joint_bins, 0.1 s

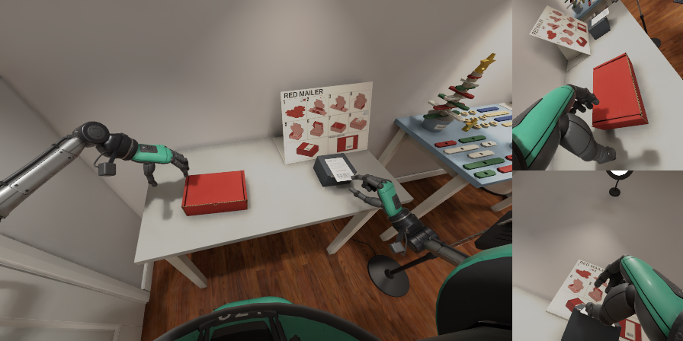R joints -19 58 -14 79 30 61 34, 420 -387 120, 79 49 -36, 39 3 92, 17, tips 15 24 125, 15 69 125, 6 43 74, -10 40 66, -21 39 60. L joints 45 50 -46 90 89 -67 -48, 502 204 150, 0 0 -100, -33 94 0, 80, tips 15 1 124, 21 -94 126, 4 -94 125, -13 -95 122, -28 -94 107. Torso joints 331. Base. Head -8 46. Camera 100 -11 605, 65 -10 -75, -14 -99 1

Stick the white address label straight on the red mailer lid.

141 125 118 111 120 137 144 45 128 128 128 128 128 128 128 128 128 128 128 128 128 128 128 128 128 128 128 128 128 128 211 128 128 128 128 128 128 128 128 128 128 128 128 128 128 128 128 128 128 128 128 128
